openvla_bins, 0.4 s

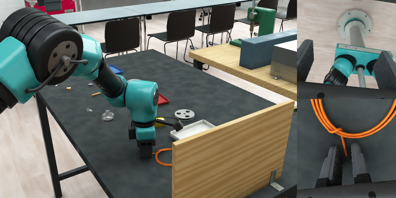R -10 161 968, 3 90 43, 12 42 -90, 18. L -257 -246 815, 3 90 43, 46 37 -81, 94. Camera 1391, -3 -90 -43

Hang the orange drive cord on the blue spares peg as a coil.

128 128 128 128 128 128 0 128 128 128 128 128 128 255
